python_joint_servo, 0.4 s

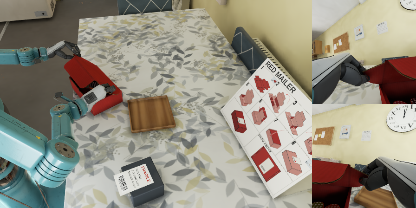R joints 44 46 -87 112 -49 -65 140, 506 -136 133, 69 43 -58, 72 -36 59, 0, tips 17 46 121, 22 57 124, 5 63 123. L joints 8 37 -33 109 -48 -25 115, 522 170 135, 64 -50 -58, -75 -29 -59, 0, tips 15 -41 124, 20 -51 126, 5 -58 123. Torso joints 321. Base. Camera 197 -862 831, 43 55 -71, 78 -62 -1
right.servo_j([0.767, 0.801, -1.521, 1.958, -0.861, -1.137, 2.445])
right.gripper.move(0.000)
right.move_thumb(0.017, 0.046, 0.121)
right.move_index(0.022, 0.057, 0.124)
right.move_middle(0.005, 0.063, 0.123)
left.servo_j([0.141, 0.639, -0.582, 1.902, -0.841, -0.433, 2.015])
left.gripper.move(0.000)
left.move_thumb(0.015, -0.041, 0.124)
left.move_index(0.020, -0.051, 0.126)
left.move_middle(0.005, -0.058, 0.123)
torso.move(0.321)
base.move(0.000, 0.000, 0.000)

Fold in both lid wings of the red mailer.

right.servo_j([0.770, 0.811, -1.521, 1.956, -0.864, -1.112, 2.462])
right.move_thumb(0.019, 0.064, 0.112)
right.move_index(0.020, 0.040, 0.117)
right.move_middle(0.004, 0.058, 0.121)
left.servo_j([0.137, 0.629, -0.582, 1.906, -0.842, -0.455, 2.009])
left.move_thumb(0.019, -0.068, 0.111)
left.move_index(0.019, -0.031, 0.116)
left.move_middle(0.005, -0.054, 0.121)
